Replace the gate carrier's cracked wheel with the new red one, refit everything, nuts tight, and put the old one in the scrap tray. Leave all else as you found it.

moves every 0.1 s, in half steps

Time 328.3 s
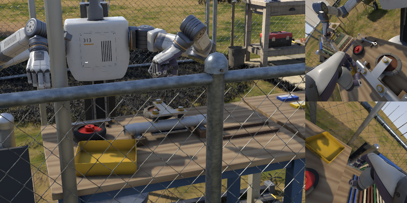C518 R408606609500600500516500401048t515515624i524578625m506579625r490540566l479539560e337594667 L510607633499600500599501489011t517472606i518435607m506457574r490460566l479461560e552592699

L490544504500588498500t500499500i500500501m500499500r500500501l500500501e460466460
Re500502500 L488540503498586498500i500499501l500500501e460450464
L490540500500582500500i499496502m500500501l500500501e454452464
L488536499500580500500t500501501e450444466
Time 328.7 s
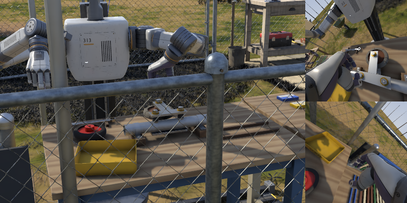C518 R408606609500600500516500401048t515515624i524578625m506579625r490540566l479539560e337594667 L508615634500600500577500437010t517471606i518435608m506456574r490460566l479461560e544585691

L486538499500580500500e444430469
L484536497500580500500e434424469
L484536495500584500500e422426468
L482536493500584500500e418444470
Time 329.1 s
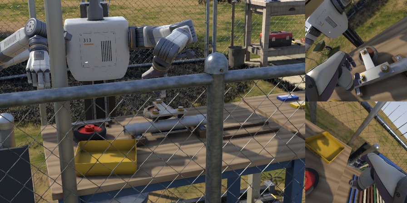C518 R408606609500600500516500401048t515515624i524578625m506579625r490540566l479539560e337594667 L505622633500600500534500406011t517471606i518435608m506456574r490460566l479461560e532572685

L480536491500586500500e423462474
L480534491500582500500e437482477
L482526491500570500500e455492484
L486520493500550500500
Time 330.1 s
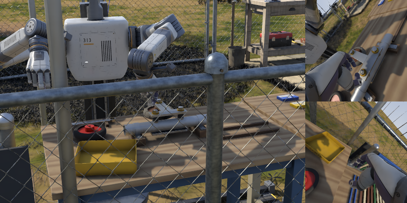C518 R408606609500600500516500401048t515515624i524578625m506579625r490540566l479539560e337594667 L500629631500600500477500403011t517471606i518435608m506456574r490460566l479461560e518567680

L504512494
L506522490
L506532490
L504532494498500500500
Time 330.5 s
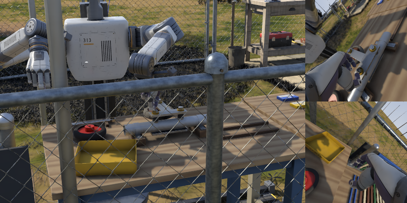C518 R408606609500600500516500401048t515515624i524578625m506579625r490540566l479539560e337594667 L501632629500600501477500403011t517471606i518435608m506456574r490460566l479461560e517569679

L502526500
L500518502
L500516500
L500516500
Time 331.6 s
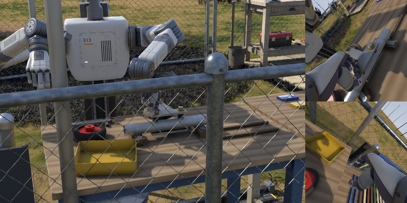C518 R408606609500600500516500401048t515515624i524578625m506579625r490540566l479539560e337594667 L501636629500600499477499403010t517470605i518435608m506456574r490460566l479461560e517572679

L500496498
Lt500502502
hold
L500500500
Lt500501499
Lt500494498
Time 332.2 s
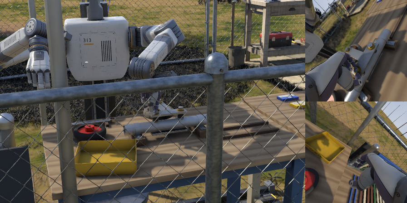C518 R408606609500600500516500401048t515515624i524578625m506579625r490540566l479539560e337594667 L501636629500600500477500403012t518472608i518435608m506456574r490460566l479461560e517571679

hold
L500500500500498500500t500496499
Lt500500499i501503499r500500499l500500499
L500500500500496500500t500498498i501506497m500500497r500500497l501500497
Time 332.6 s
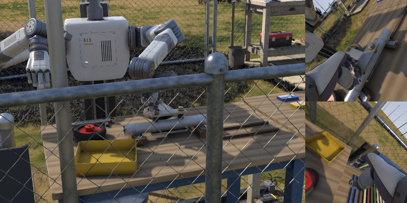C518 R408606609500600500516500401048t515515624i524578625m506579625r490540566l479539560e337594667 L501636629500600500478500403007t518468606i518435608m506456574r490460566l478461560e517572679

L500500500500490500500t500496497i501508496e498498500
L500500498500464500500i501507497m500500497r500500497l501499497e500504500
L500498496500424500500t500495498i501508497m500500497r500500497l501500497e520524501
L500500496500390500500t501495499m500500497r500500497
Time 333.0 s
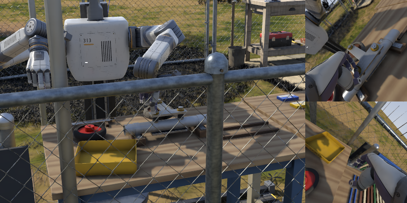C518 R408606609500600500516500401048t515515624i524578625m506579625r490540566l479539560e337595667 L501636629500600499501499400005t517467605i518438607m506456570r491460563l479460556e518573679

L504500496500374502500t501495499m500500497r500500497l500500498
L504500498500372500500m500500497r500500497l500500498e590502542
L504500498500370500500t501495498i501506498m500500497l500500498
L504502500500372500500t501495498i501507497m500500497r499499497l500499498e618510572
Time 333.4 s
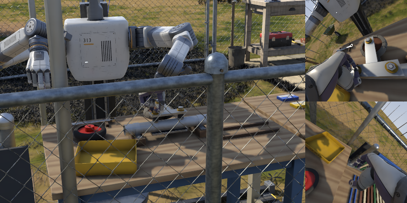C518 R408606609500600500516500401048t515515624i524578625m506579625r490540566l479539560e337594667 L501636628501600500567499425004t517467606i518438607m506456567r491460559l479461554e534575686

L504500500500370502500m500500497
L504500500498372502500e605492591
L504500502498372502500t500494497m500499498r500499499l500499499
L502500502498378500500e564452585
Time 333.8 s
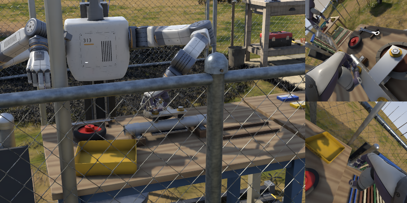C518 R408606609500600500517500401048t515515624i524578625m506579625r490540566l479539560e337594667 L502636628501600500600499501004t518467606i518439607m506456564r490459557l479460552e554574702

L502500502498388502500
L500500502498398500500r500499499l500499499e512422547
L500500502498416502500
L498500502500434500500e473412513
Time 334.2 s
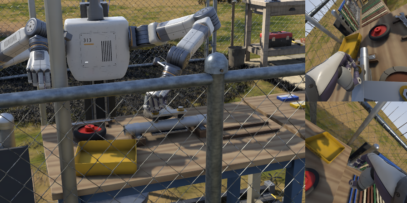C518 R408606609500600500517500401048t515515624i524578625m506579625r490540566l479539560e337594667 L503636628501600500574500567005t517467605i518439607m506455563r490458556l478458551e558561712

L496502502500444500500
L498502500500448500500e444412493
L498502502500448500500e458440494
L498502502502448498500e470464493
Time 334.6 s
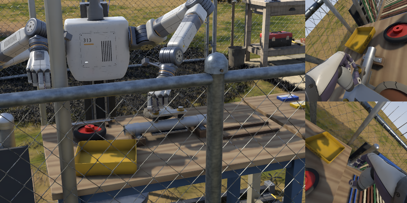C518 R408606609500600500516500401048t515515624i524578625m506579625r490540566l479539560e337594667 L503636629499600500544501590005t517467605i518439607m506455563r490458556l478458551e550547712

L498502502502446498500e486488493
L498502500500444498500e498508490
L498502500500442498500e509526488
L496502500500428500500e511546477
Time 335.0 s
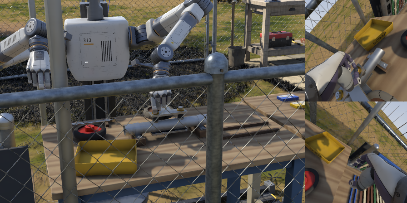C518 R408606609500600500516500401048t515515624i524578625m506579625r490540566l479539560e337594667 L503636629500600500505500600005t516467605i518439608m506455563r490458556l478458551e549547711

L496502500500404500500e506568458
L498502500500382498500e481566437
L498500500502372498500
L496500500502372498500
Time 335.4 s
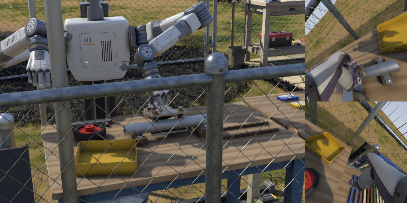C518 R408606609500600500516500401048t515515624i524578625m506579625r490540566l479539560e337594667 L503636630499600500448500586005t517467605i518439607m506455563r490458556l478458551e547557701

L496500498502370498500e408506424
L496502498502372498500
L496502498502372498500e411514440
L496502498502372500500
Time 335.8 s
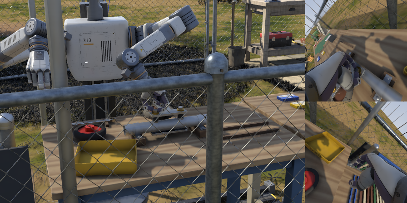C518 R408606609500600500516500401048t515515624i524578625m506579625r490540566l479539560e337594667 L502635630499600499400499508005t516467605i518439608m506455563r490458556l478458551e531559688

L496502498502370500500e430532455
L496502498502396500500t502494498r500499500
L498502498502442500500
hold
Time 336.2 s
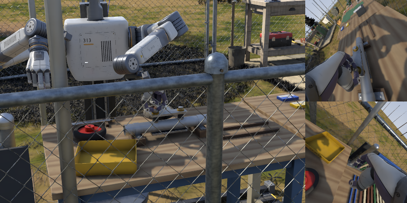C518 R408606609500600500516500401048t515515624i524578625m506579625r490540566l479539560e337594667 L501635630500600499417500444005t516466605i518438608m506455563r490457556l478458551e521564682

hold
hold
L500502500502506500500t502496499i501505498
L500502500502518500500t500499499i500502499
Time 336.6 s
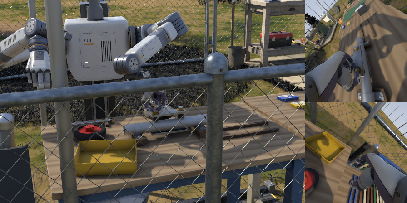C518 R408606609500600500516500401048t515515624i524578625m506579625r490540566l479539560e337594667 L501635630500600499418499443004t517466605i518438608m506455563r490457556l478458551e521564682

L502504500502558500500t500501500i500499500
L504504500502600500500t500504501i500497500e539466528
L504502500502628500500
L504498502502634500500e571462553
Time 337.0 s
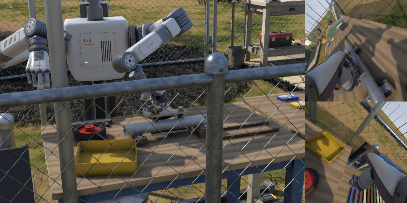C518 R408606608500600500516500401048t515515624i524578625m506579625r490540566l479539560e337594667 L502636629500600499400500496009t517470606i518436608m506455563r490457556l478458551e528559687

L504500502500632500500t500500499
L502500500500634500500e590484570
L502500498500634500500t500500499m500501503r500501502l500501501
L502498498500630500500t500501500m500501506r500503503l501503503e590510578
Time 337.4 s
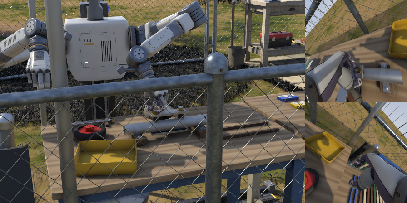C518 R408606609500600500517500401048t515515624i524578625m506579625r490540566l479539560e337594667 L502636629500600500434500575009t517470605i518435608m506456563r490457556l478458551e544556699

L502500498500622500500t500501501m500501507r500502506l501502505
L502500498498610500500m500500505e563520563
L502500496498600502500m500500504r500500504l500501503
L502500496500586502500m500500504r500500503l500501502
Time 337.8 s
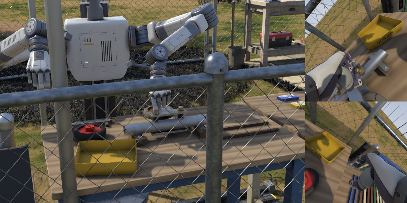C518 R408606609500600500517500401048t515515624i524578625m506579625r490540566l479539560e337594667 L502636629501600500504500600010t517471606i518435608m506457570r490460562l479461556e557560711

L502500494500578502500l500501502
L500500494500574500500m500500502r500500502e522548509
L500500496500574500500r500500502l501500502e526578505
L500500498500578500500e522592499
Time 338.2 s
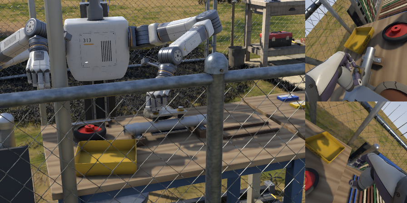C518 R408606609500600500516500401048t515515624i524578625m506579625r490540566l479539560e337594667 L502636629501600500552499586010t517471607i518435608m506457574r490460565l479462558e562569714

L502502498500580502500e510586490
L502502498500584500500
L498502498500596500500
L496500498500608500500
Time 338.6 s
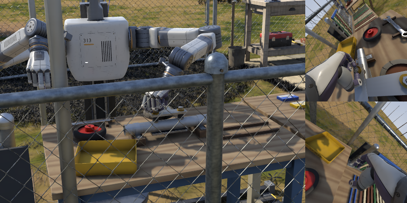C518 R408606609500600500516500401048t515515624i524578625m506579625r490540566l479539560e337594667 L502636628501600500589499546010t517471606i518435608m506457574r490460566l479461559e561582709

L496500500500622500500
L496500500500628500500m500500501e416516412
L496500500500634500500
L496500500500634498500e386494411
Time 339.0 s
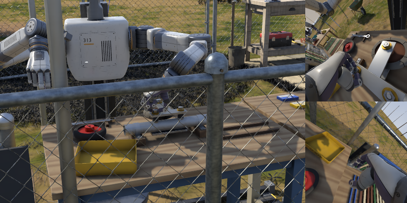C518 R408606608500600500516500401048t515515624i524578625m506579625r490540566l479539560e337594667 L502636628499600500594500465010t517471606i518435608m506457574r490460566l479461559e546587693

L496502502500634498500
L498500502500632496500e389474437
L498498502500618496500e408450458
L500496502500606496500e423432472
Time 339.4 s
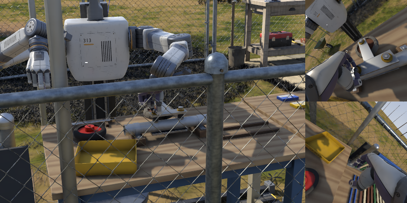C518 R408606608500600500516500401048t515515624i524578625m506579625r490540566l479539560e337594667 L501636629499600500544500410010t517471606i518435608m506457574r490460566l479461559e526583681

L502498502500586496500e447444487
L504500502500556498500
hold
hold
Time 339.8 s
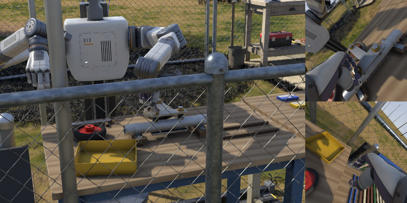C518 R408606609500600500516500401048t515515624i524578625m506579625r490540566l479539560e337594667 L501636629500600500496500400010t517471606i518435608m506457574r490460566l479461559e520575679

L502500498
hold
Lt500499500i500501500
L500500500500504500500t500495500i500505500
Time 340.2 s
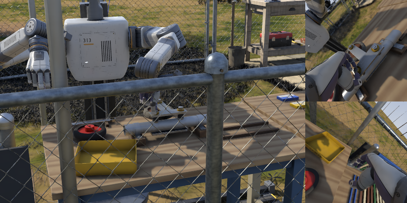C518 R408606609500600500516500401048t515515624i524578625m506579625r490540566l479539560e337594667 L501636629500600500495500400010t517471606i518435608m506457574r490460566l479461559e519576679

L500500500500510500500
L498500500500512500500i500505500
Lt500502500i500501500
L500500500500498500500t501500499i501503498m500500499r500500499l500499500
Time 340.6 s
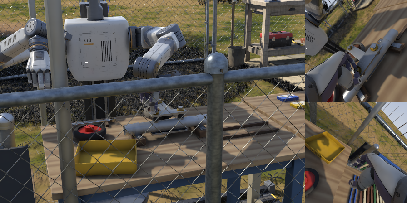C518 R408606609500600500516500401048t515515624i524578625m506579625r490540566l479539560e337594667 L501636629500600500490500401005t517468607i518438609m506457574r490460566l479461559e519575679

L500500500500490500500t500496497i501506496m500500497r500500497l500499498e500496500
L500500498500460500500t500494497i501507496e508500506
L500500498500420500500m500500497r500500497l501500497
R500500500 L502500496500390500500t500494498i501507497m500500497r500500497l501500498
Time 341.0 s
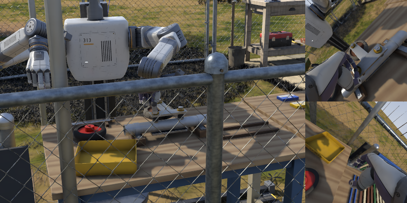C518 R408606609500600500516500401048t515515624i524578625m506579625r490540566l479539560e337594667 L501636629500600500514500401004t517467606i518439607m506457571r491460563l479461557e521576680

L502500496500376500500t501494498m500500497l501500498e576502532
L502500496500376500500m500500497r500500497l500500498
L502500498500376502500m500500497l500500498
L504500498498374502500m500500497r499500497l500500498
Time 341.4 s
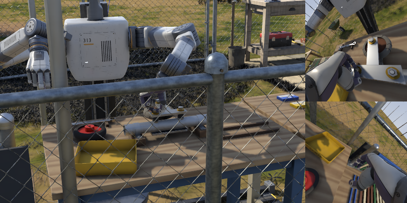C518 R408606609500600500516500401048t515515624i524578625m506579625r490540566l479539560e337594667 L501636628501600500582499442004t518467606i518439607m507457568r491460560l479460554e537576688

L504498500498374502500
L504498500498374500500m500500497r500499498l500499498
L502500500500374500500e570458585
L502500500500384502500
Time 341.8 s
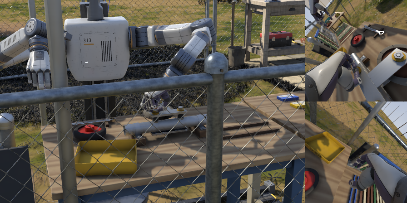C518 R408606609500600500516500401048t515515624i524578625m506579625r490540566l479539560e337594667 L502636628501600500598499521004t518467606i518440608m507457564r490459557l479460552e555572704

L502498502498394502500m500499499r499499499l500499499e523428557
L500500502498404500500
L498500502500420500500
L498500500500436500500m500499499r500498499e454404504
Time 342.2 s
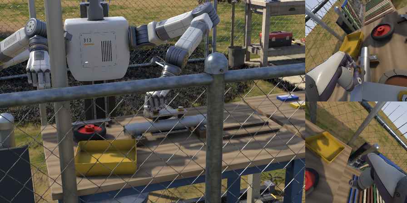C518 R408606609500600500516500401048t515515624i524578625m506579625r490540566l479539560e337594667 L502636629500600500565500576005t517467606i518440608m507456563r490459556l478459551e556557712

L500500500500448500500e452420498
L500500502500450500500e462444498
L500500502500450500500e478472497
L498500502502446500500e484484495
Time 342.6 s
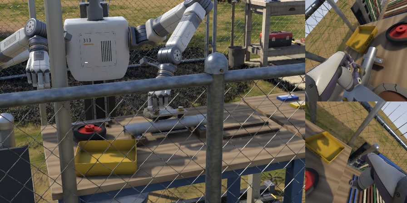C518 R408606608500600500516500401048t515515624i524578625m506579625r490540566l479539560e337594667 L503636629499600500536500593005t517467606i518439608m506455562r490457556l478459551e549546712

L498500502502442498500e492498490
L498500500500438498500e501516488
L498500500498434498500e507530482
L498500500500416498500e502548466
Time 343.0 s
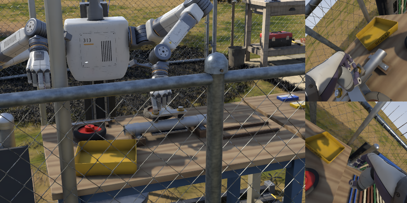C518 R408606609500600500516500401048t515515624i524578625m506579625r490540566l479539560e337594667 L503636629499600500497500600005t517467606i518439608m506455562r490457556l478459551e549547710

L498500500500394498500e491564446
L498500500500380498500e467560430
L498500500500376500500
L496500500502374500500e416512424
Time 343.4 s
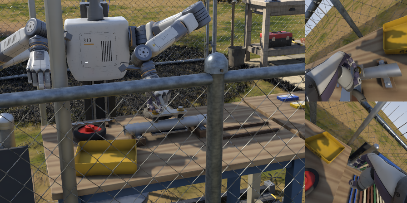C518 R408606609500600500516500401048t515515624i524578625m506579625r490540566l479539560e337594667 L503636630499600499431500573005t517467606i518439608m506455562r490457556l478459551e545557699

L496500500502372500500
L496500500502372498500e411516434
L496500500502374500500e417520444
L496500498502374500500
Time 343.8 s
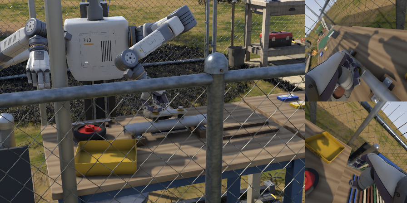C518 R408606609500600500516500401048t515515624i524578625m506579625r490540566l479539560e337594667 L502635630500600499400500497005t517467606i518439608m506455562r490457556l478459551e529559687

L496500498504380500500
L496500498504416500500
hold
hold
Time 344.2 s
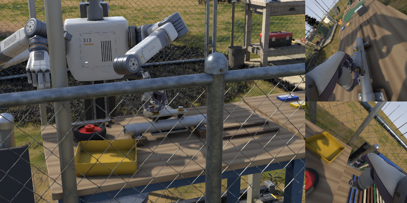C518 R408606609500600500516500401048t515515624i524578625m506579625r490540566l479539560e337594667 L502635630501600499417500444005t517467606i518439608m506455562r490457556l478459551e521565682

hold
L498500498502504502500t501497498i501504498e498494502
L500502498500518502500t500499500i500501500e502488504
L500502500500558500500t500502500i500498500
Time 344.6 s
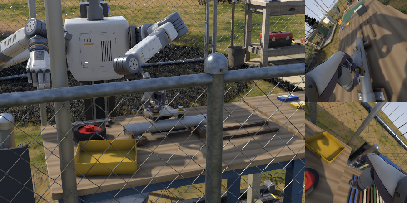C518 R408606609500600500516500401048t515515624i524578625m506579625r490540566l479539560e337594667 L502635630500600500417500445005t517467606i518439608m506455562r490457556l478459551e521564682

L502502500500600500500t500505502i500497500
L504500500502626500500e558460543
L504500500500632500500t500502500
L504500500500632500500i500499500m500500501e579470560
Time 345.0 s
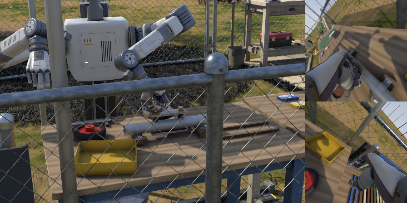C518 R408606609500600500516500401048t515515624i524578625m506579625r490540566l479539560e337595667 L502636629500600500402500517011t517472607i518436608m506455562r490457556l478459551e531558689

L502500500500632500500m500501505r500501502l501502503
L502498498500634500500m500501506r500502506l500502505e594496576
L502500500500632500500m500500506r500501504l500501504
L502500498500622500500m500500506r500503504l500500503e582518574
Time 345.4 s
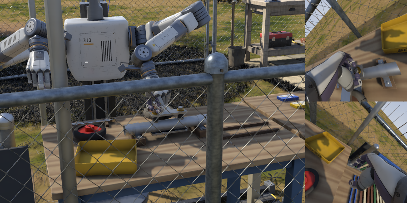C518 R408606609500600500516500401048t515515624i524578625m506579625r490540566l479539560e337594667 L502636629500600501450500587011t517471606i518435608m506456568r490459560l478461555e548557703

L502502498500614500500m500500505r500502504
L502500496498602502500m500501504l500500502e546520550
L504500496498586502500
L502498496498578502500r500500502l500500502
